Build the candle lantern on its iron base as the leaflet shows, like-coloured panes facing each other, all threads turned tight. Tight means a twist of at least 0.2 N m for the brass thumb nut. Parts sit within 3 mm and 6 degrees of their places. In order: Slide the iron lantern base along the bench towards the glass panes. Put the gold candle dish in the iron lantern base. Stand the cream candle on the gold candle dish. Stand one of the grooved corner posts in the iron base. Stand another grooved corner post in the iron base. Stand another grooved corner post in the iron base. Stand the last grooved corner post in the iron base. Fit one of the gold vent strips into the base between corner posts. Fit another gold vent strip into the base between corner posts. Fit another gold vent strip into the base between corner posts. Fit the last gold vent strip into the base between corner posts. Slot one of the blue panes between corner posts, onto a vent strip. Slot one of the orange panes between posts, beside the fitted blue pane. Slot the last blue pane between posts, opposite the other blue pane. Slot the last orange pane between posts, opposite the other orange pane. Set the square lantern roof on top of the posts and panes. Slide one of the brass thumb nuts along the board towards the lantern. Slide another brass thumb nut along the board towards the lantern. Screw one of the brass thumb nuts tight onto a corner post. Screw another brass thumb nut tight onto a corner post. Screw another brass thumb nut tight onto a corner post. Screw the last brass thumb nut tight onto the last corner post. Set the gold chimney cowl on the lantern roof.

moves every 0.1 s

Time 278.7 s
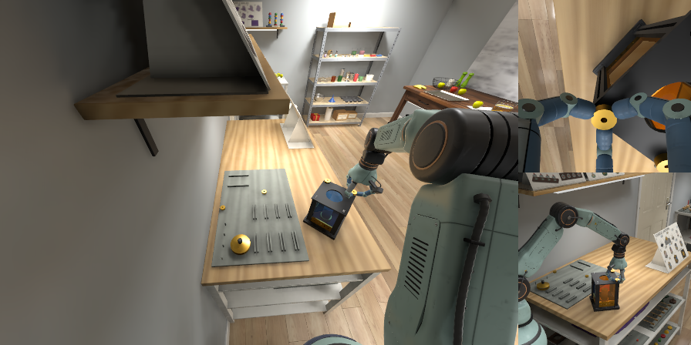C541 R601634372499600499414500551021t500481632i516508632m485509632e575532299 E495541

R500499500500560500500
R500499500500561500500
R500499500499560500500
R500499499499560500500
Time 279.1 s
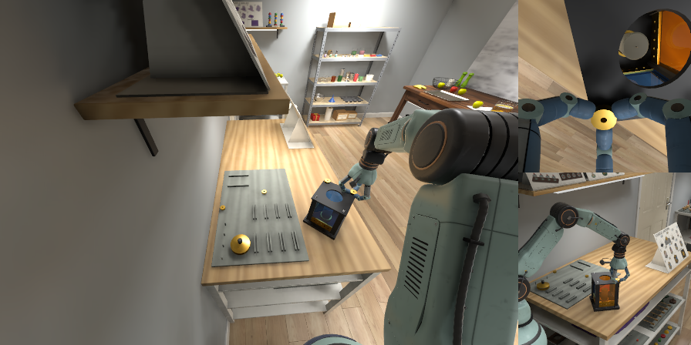C541 R601634372499600499487501599020t500481632i516508632m485508632e575532300 E495541

R500499499500560499500
R499499499500560499500
R499499500500560500500
R499499500500560500500
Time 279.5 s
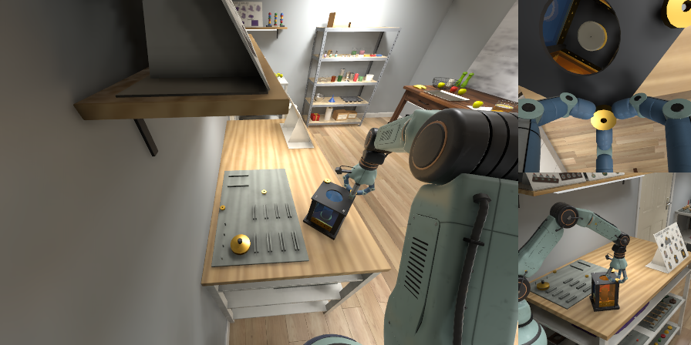C541 R601635372499600499570501572020t500481631i515508632m484509632e575532300 E495541

R499499500500560500500m509493494
R499499500500560500500
R499499500500559500500
R499499500500560499500
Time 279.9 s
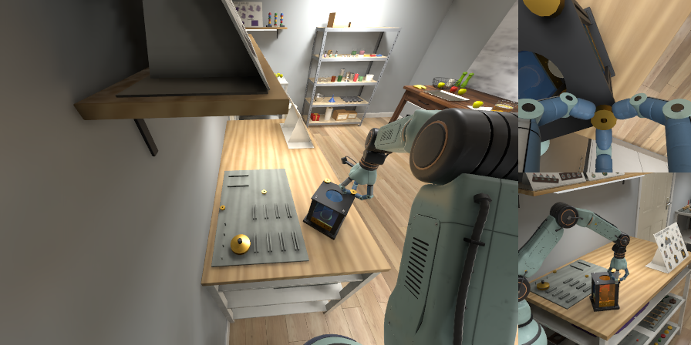C541 R601635372499600499600501490020t500481631i515509632m484508632e575532299 E495541

R499499500499559499500
R499499500500561500500
R499499501500561500500
R499498501500560499500t500505497i493495495m507495495
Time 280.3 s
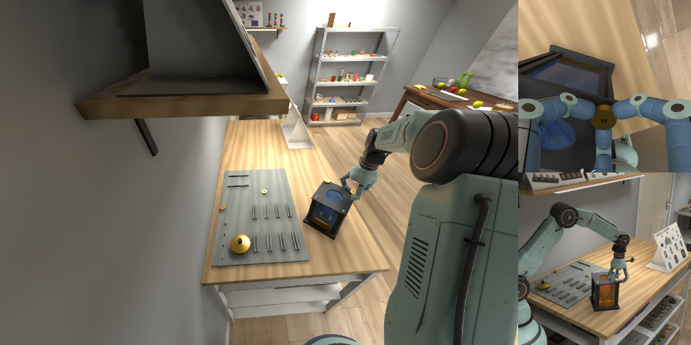C541 R601635372499600499554500416020t500481631i515509632m484508632e575532300 E495541

R499499501500560499500t500502499i497498498m503498498
R499499501500556500500t500499500i501500500m499500500
R500499501500536500500t500497500i502501500m497501500
R500499501t500496500i503502500m496501500
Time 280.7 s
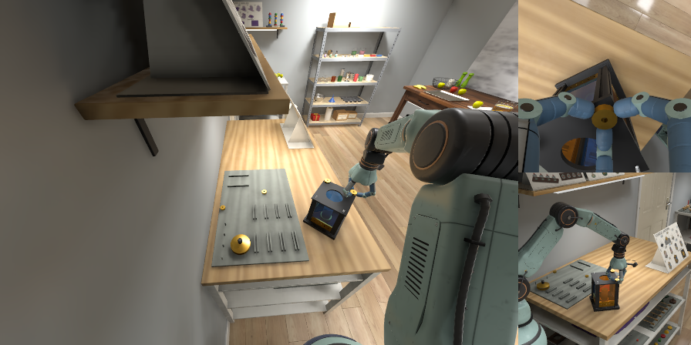C541 R601634372499600499492499400025t500479632i518510633m482510633e575532299 E495541

R500499501500502500500
R500500500t500499500
R500500499500496500500i501501500m499501500
R500500500500476500500i501501500m499502500
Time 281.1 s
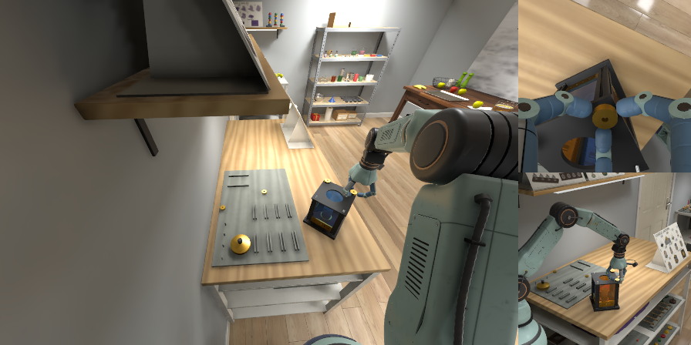C541 R601634372499600499498499400030t500477632i520511633m480510632e575532299 E495541

R500500500500456500500t500499501
R500500500500446500500
R500500500500444500500
R500500500500444500500
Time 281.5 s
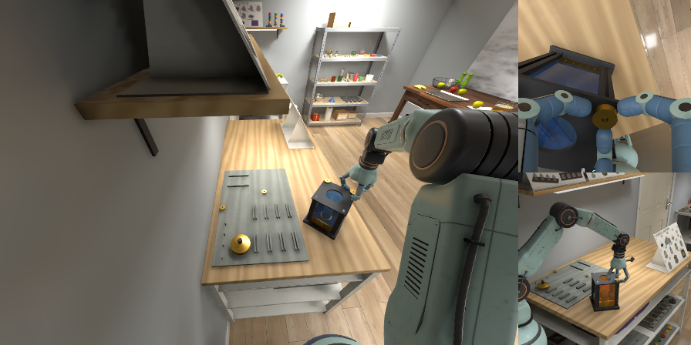C541 R601634372500600499571500429032t500476632i520512633m479512633e575532299 E495541

R500501500500445501500
R500501500500446501500
R500500500500445500500
R500500500500445500500
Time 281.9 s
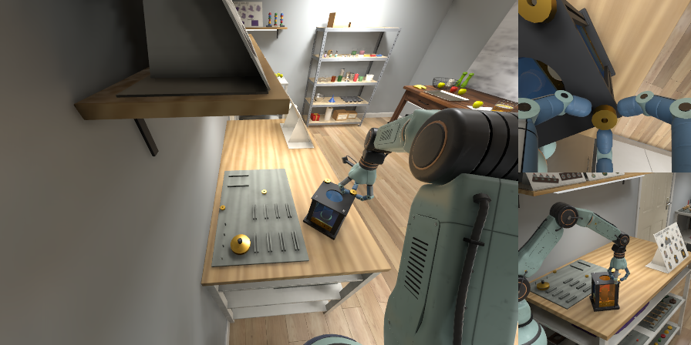C541 R601634372500600499600500505032t500476632i520512633m479512633e575532299 E495541

R500500500500444501500
R500500500500445501500
R500500500500445501500
R500500500500444500500
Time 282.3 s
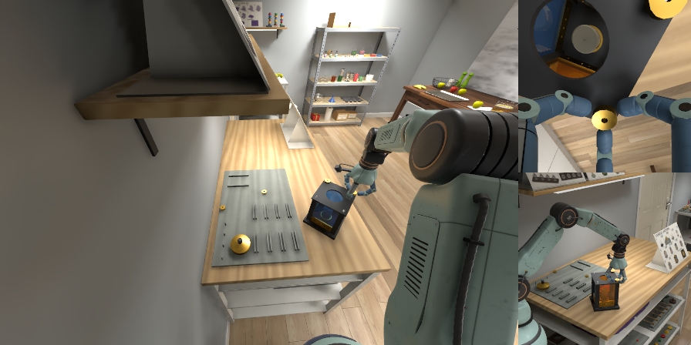C541 R601634372499600499564501576032t500476632i520512633m479512633e575532300 E495541

R500500500501444500500
R500500500501444501500
R500500500500445501500
R500500500500444500500
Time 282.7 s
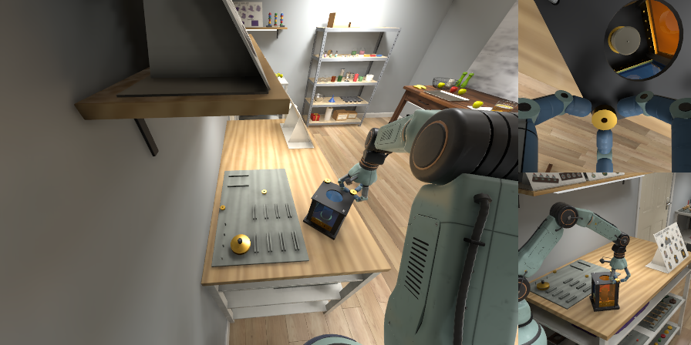C541 R601634372499600499486501599032t500476632i520512633m479512633e575532299 E495541

R500500500500444500500
R500500500500444500500
R500500500500444500500
R500500500500443500500
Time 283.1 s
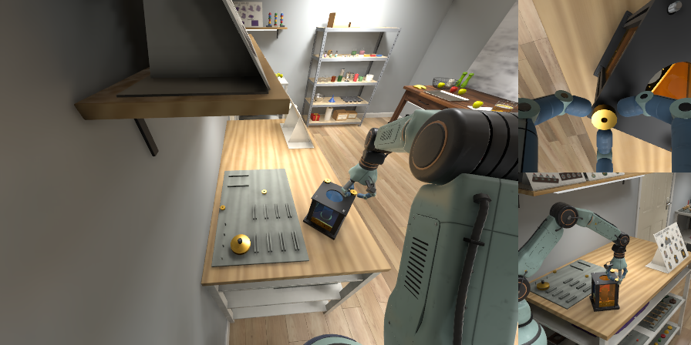C541 R601634372499600499417500556032t500476632i520512633m479512633e575532300 E495541

R500500500500445500500
R500500500500444501500
R500500500500444501500
R500500500501445500500
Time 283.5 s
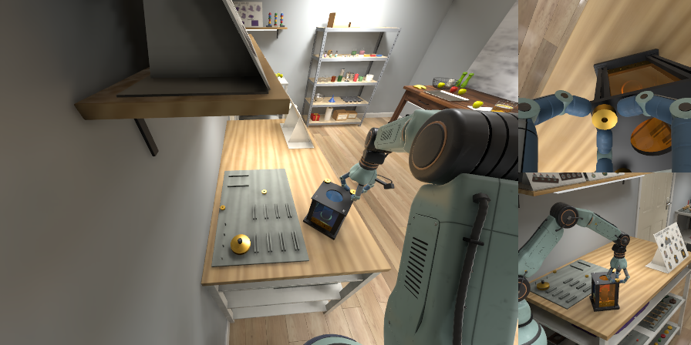C541 R601634372499600499403499476032t500476632i520512633m479512633e575532300 E495541

R500500500501444500500t500505500i495497500m504498500
R499499500500444500500
R500500500500449500500t500505500m504498500
R500500500500468500500t500499500i499500500m504497500
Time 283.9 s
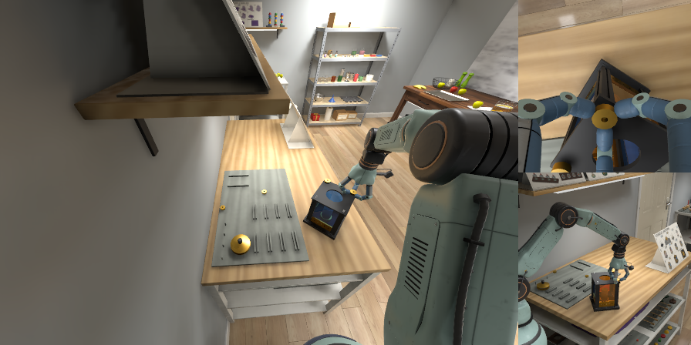C541 R601634372500600499447499415024t500480633i517510633m483510633e575532300 E495541

Rm504497500
Rt500502498i495497497m504498498
Rt500508496i488493492m510495493
R501500501500504500500i489493492
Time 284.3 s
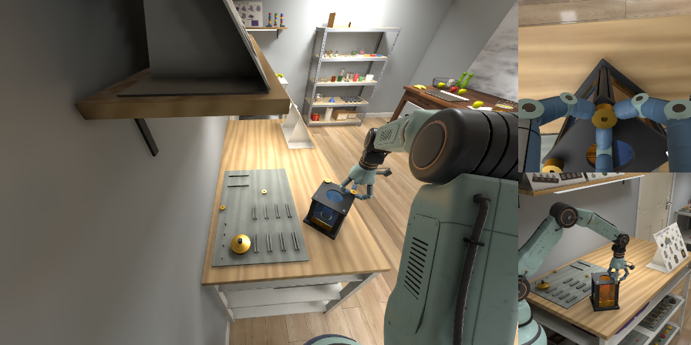C541 R601634372500600499450499414021t500481632i516510633m485508632e575532299 E495541

R500500501500525500500i489493492
R500499500500547500500t500507496i488492491m511494492
R500499500500558500500t500508495i486491490m512493491
R500500500500560500500t500510493i484491488m514492489
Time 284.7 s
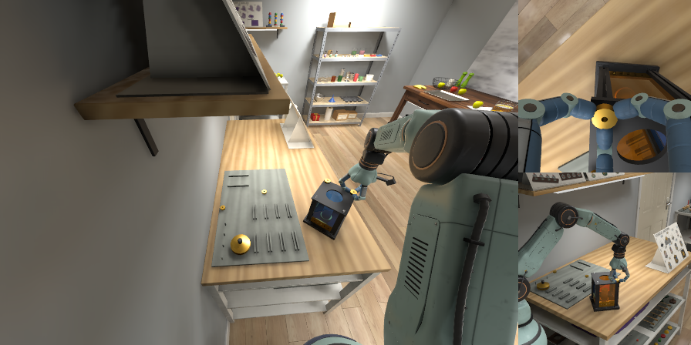C541 R601635372499600499406499466020t500481632i516509632m485509632e575532299 E495541

R500499500500559500500t500511493i482490487m515491488
R500499500500559500500t500512493i482490486
R500499500499561500500
R500499499499560500500
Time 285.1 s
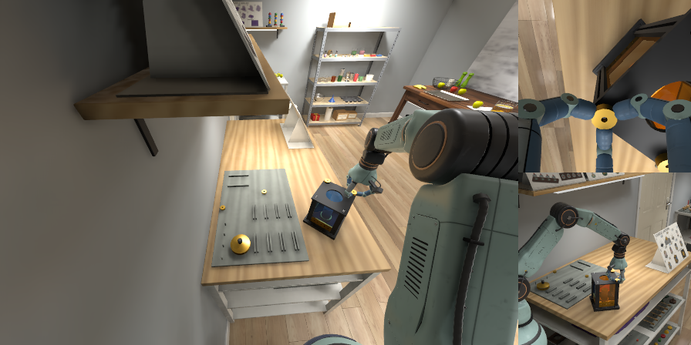C541 R601635372499600499414500552019t500482631i515510632m485508631e575532300 E495541

R500499499500559499500
R500499499500560499500
R499499500500560500500
R499499500500560500500
